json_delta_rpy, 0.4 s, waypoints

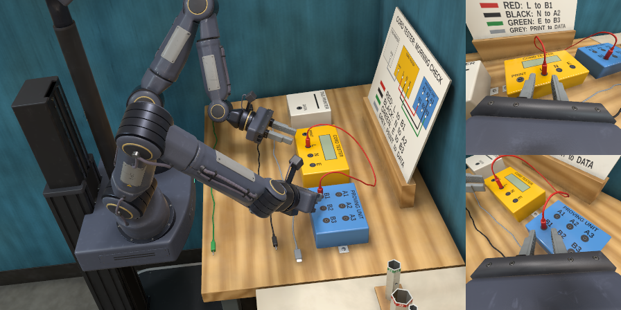R 507 -200 96, 51 61 -60, 77 -63 1, 30. L 486 74 86, 88 -35 -32, -38 -92 -6, 31. Camera 397 -1169 1003, -6 79 -61, 99 -3 -13

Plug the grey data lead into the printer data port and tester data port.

{"right": {"position": {"x": -16.5, "y": -23.4, "z": 8.9}, "rotation": {"roll": -11.2, "pitch": 4.9, "yaw": 4.0}}, "left": {"position": {"x": -13.9, "y": 32.5, "z": 4.2}, "rotation": {"roll": 19.4, "pitch": 5.9, "yaw": 6.1}}}
